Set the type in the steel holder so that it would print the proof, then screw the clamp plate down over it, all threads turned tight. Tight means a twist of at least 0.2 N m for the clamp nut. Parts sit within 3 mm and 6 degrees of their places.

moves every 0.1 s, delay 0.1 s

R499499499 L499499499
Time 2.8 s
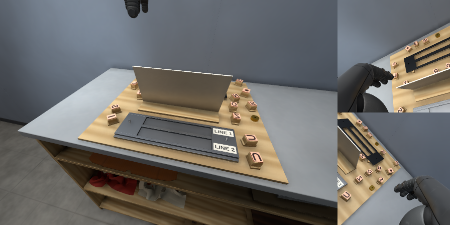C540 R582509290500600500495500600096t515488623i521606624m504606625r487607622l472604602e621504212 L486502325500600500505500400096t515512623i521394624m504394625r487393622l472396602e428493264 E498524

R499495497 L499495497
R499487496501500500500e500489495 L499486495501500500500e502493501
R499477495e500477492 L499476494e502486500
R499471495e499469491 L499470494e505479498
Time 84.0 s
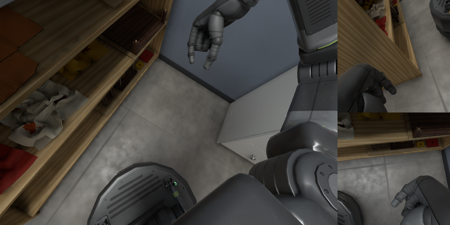C567 R537561309506578438460559570025t515519625i515574625m506543574r490540566l478539560e611544301 L367628104501600500479500402026t515481625i515426626m506456574r490460566l479461560e422569118 E469546

R528448508521488507500
R529449507521490507500
R530449505521491507500e515488484
R532451503520492506500e514489484
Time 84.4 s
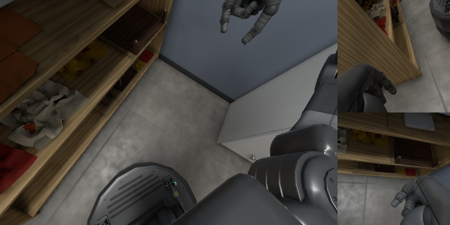C567 R548540314505594466443531576025t515519625i515574625m506543574r490540566l478539560e616538296 L367628104501600500479500402026t515481625i515426626m506456574r490460566l479461560e422569118 E469546

R530455501518494506500
R525465500514496505500
R518476500510497503500
R510488500506498501500
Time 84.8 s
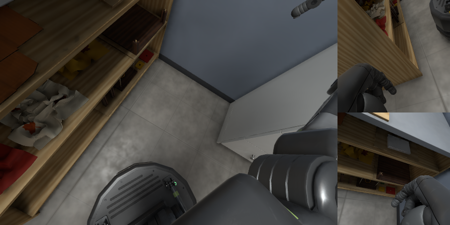C567 R559524315499599489436508576025t515519625i515574625m506543574r490540566l478539560e621535290 L367627104500600500479500402026t515481625i515426626m506456574r490460566l479461560e421569118 E469546

hold
hold
hold
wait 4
R501498499500500501500 L500497500
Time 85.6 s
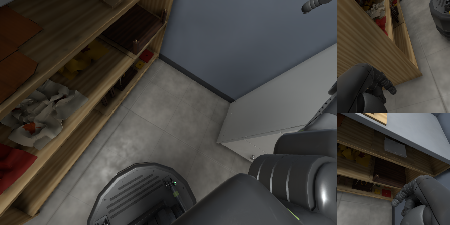C567 R560522316499600492435505575025t515519625i515574625m506543574r490540566l478539560e622535289 L367627104501600500479500402026t515481625i515426626m506456574r490460566l479461560e422569118 E469546

R501492498e501494498 L500493500e500495499
R502484497e502485495 L500487501501500501500e501490498
R502477497501500501500e504476492 L500481501e502483497
R502474497e505472490 L501476500e503478495
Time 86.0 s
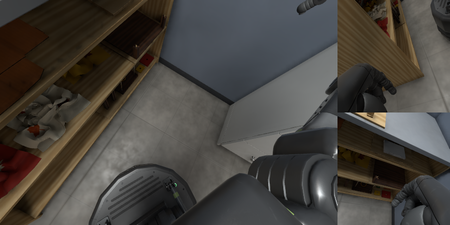C566 R558523318498600493434504575025t515519625i515574625m506543574r490540566l478539560e620538293 L366630106500600501480501402026t515481625i515426626m506456574r490460566l479461560e421573120 E469546

R502471498e502470494 L501471500500500500500e504475494
R501469500e499470498 L500469500e504475493
R500473500e499473497 L500472500e503477494
R500477501e502475494 L500476500500500500500e503478495
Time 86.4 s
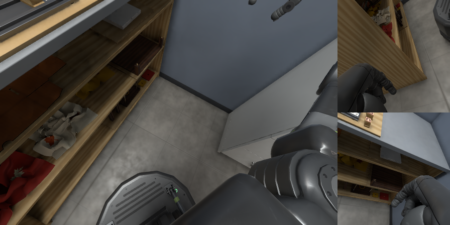C563 R552528327497600493433503574025t515519625i515574625m506543574r490540566l478539560e615543301 L363635113499600502482502402026t515481625i515426626m506456574r490460566l479461560e420580125 E469546

R501479501501500500500e504475492 L501479500e502478495
R501479501e504475492 L501478500e502478495
R500479500e503475493 L500477500e502478496
R500479501e501476495 L500478500e502478496
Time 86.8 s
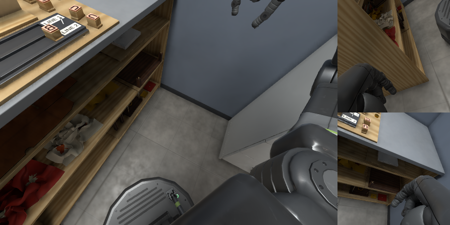C560 R547533335498600494432503573025t515519625i515574625m506543574r490540566l478539560e611546307 L360640119500600502483502402026t515481625i515426626m506456574r490460566l479461560e418585130 E469546

R500478501e500476496 L500477500e502477495
R500479502e500476496 L501477500e502478495
R500480502499500500500e500476496 L500477500e502478496
R500481502e500477496 L500479501e502479496
